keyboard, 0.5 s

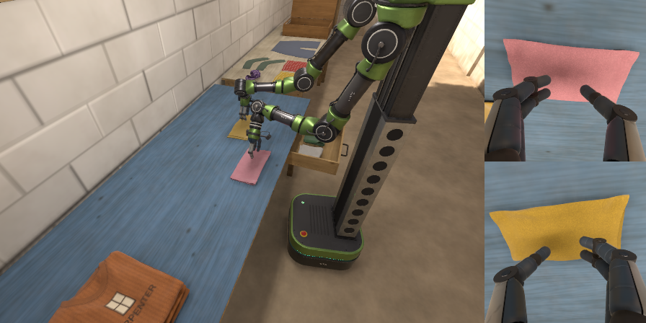R 4 832 1375, 0 100 0, -38 0 -93, 44, tips 0 -31 145, 12 30 147, -12 30 147. L 46 832 1006, 0 100 0, -38 0 -93, 44, tips 0 32 145, 12 -30 146, -12 -30 146. Base. Camera 1725, -1 67 75, 100 2 0

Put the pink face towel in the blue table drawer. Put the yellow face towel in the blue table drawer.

R> d1 f20 w3 L> a4 f20 s3
